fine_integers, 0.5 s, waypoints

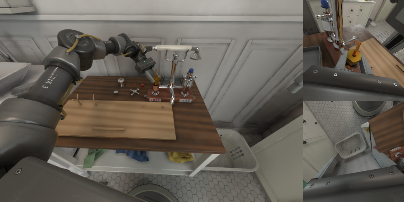R 472 -360 271, 0 0 -100, 0 100 0, 110. L 624 140 131, -41 -74 -53, -88 48 0, 36. Base. Head 16 44. Camera 129 22 455, 69 20 -70, 28 -96 0
47235,-36046,27139,6,31378,48,11000,62407,13960,13123,11215,-18872,6163,3566,0,0,0,2786,7711

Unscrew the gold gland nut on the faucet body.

47256,-36009,27151,5,31380,47,11000,62366,13935,13022,17816,-14790,9731,2063,10,0,3,2781,7709
